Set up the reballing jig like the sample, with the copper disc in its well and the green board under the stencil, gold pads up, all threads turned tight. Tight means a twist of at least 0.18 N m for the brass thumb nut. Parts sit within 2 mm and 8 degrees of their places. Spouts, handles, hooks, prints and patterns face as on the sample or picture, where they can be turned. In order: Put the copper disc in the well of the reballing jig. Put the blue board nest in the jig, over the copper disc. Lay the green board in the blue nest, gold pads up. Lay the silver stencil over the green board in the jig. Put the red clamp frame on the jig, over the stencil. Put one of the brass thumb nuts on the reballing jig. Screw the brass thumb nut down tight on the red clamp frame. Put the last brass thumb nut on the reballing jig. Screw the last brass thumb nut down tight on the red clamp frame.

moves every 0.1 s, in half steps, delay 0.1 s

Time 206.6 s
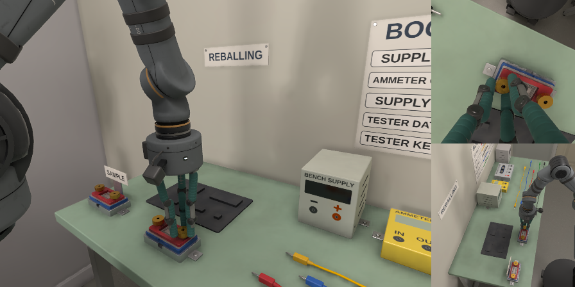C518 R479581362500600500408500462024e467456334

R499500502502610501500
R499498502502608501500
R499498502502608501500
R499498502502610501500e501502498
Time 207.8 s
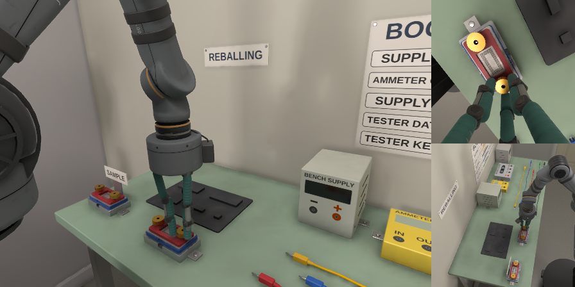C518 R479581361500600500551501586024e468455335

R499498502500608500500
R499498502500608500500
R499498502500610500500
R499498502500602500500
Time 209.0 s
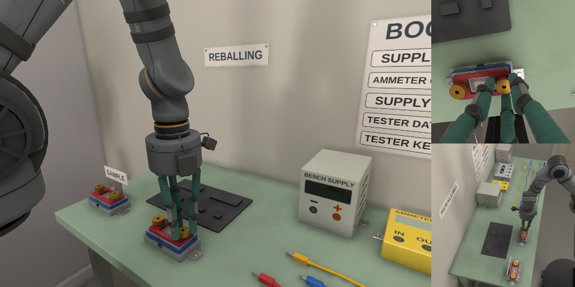C518 R479581362500600500600500505030e467455336

R501502498500390500500
R500502500500392500500
R498500499500392500500
R500498500500390500500
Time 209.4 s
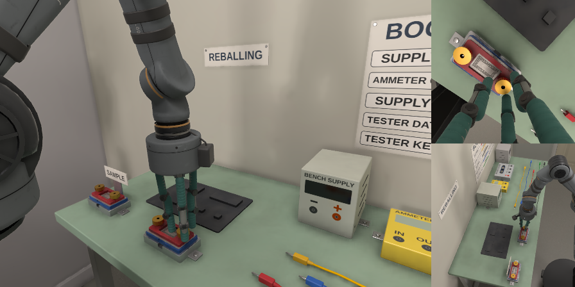C518 R479581362500600500563500578034e467455335

R500500500500390500500
R500500500500392500500
R500500500500392500500
R500500500500390500500
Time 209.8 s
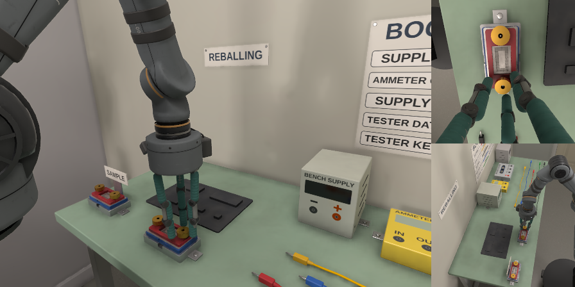C518 R479581362500600500485500599034e467455335

R500500500500390500500
R500500500500390500500
R500500500501392498500
R500500500501392498500
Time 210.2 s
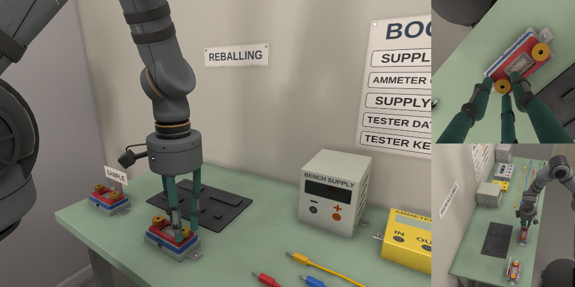C518 R479581362499600500417499555034e467456334

R500500500498390499500
R500500500498390499500
R502500501500392500500
R500500500500392500500e500506494
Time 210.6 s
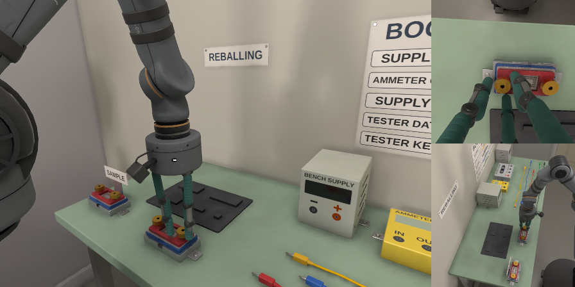C518 R479581362500600500403500476034e467456334

R500500500500390500500
R501500498500390500500
R500500500500392500500
R500500500498392499500
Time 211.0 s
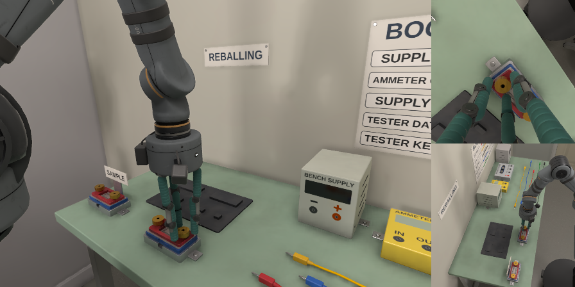C518 R479581362500600500452500412034e467456333

R500500500498390499500
R499500502500390500500
R499500502500390500500
R500500500500406500487
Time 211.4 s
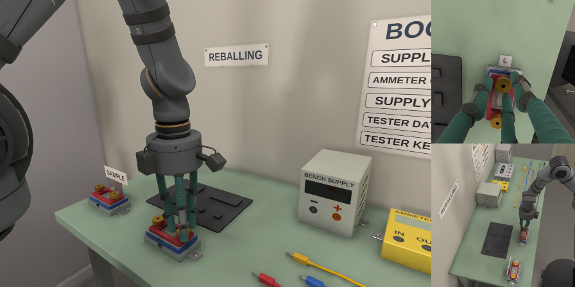C518 R479581362500600500532500405034e467456334

R500500500500484500500
R500500500500566500500
R500500500500602500500e499502496
R500500500500610500500
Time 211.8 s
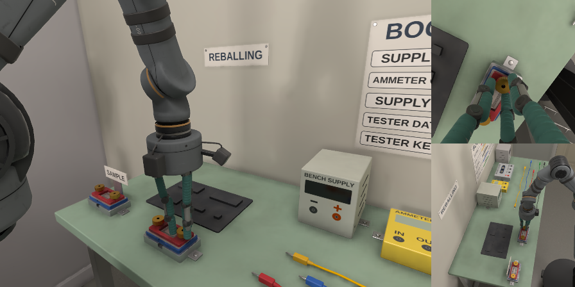C518 R479581362500600500546500411024e467456334

R500498500500610500500
R499498502500610500500
R499498502500610500500
R499498502500608500500
